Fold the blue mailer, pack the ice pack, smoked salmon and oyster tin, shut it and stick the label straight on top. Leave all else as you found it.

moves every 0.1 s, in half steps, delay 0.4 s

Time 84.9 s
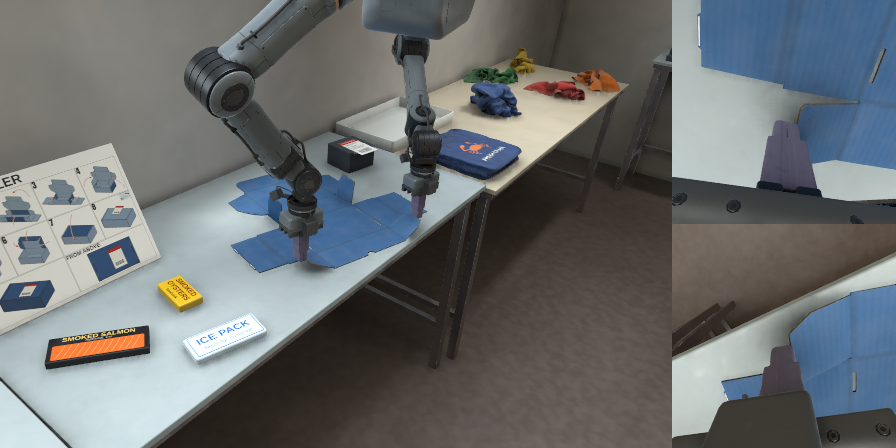C530 R568694600501600501420501440000e563598680 L490694541499600500580501560000e456573493

R511564507 L489564491
R494544495 L509542507e505526529
R483510488 L519508514
R481476488 L513476513
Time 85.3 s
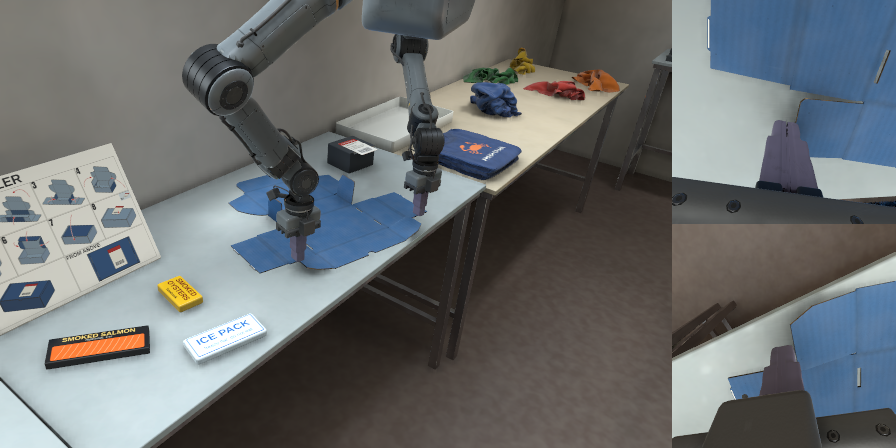C530 R571695602500600500420501440000e562597681 L487695539500600500580500560000e455572491

R485454489 L513456509
R479448486 L519448514
R476450482 L525450516
R468458475 L534458525
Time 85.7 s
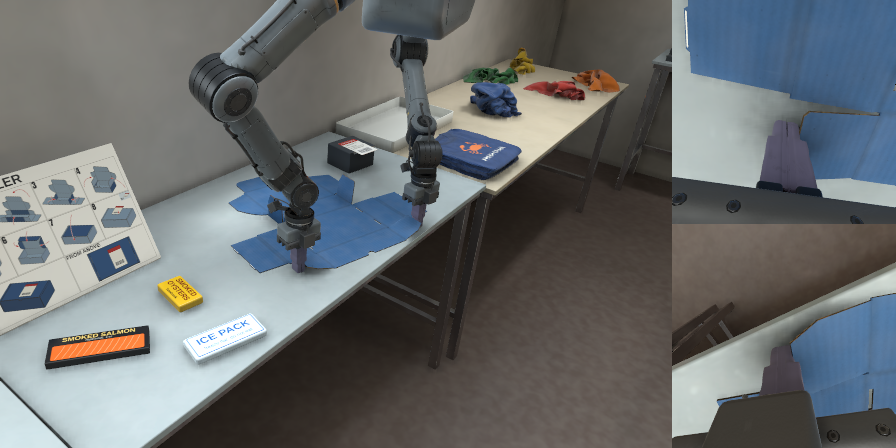C530 R570702601500600501420501440000e562599677 L489702540500600500580500560000e456576496

R461466470 L539466530
R453476467 L547476535
R449488463 L551488537
R449504461 L553504537
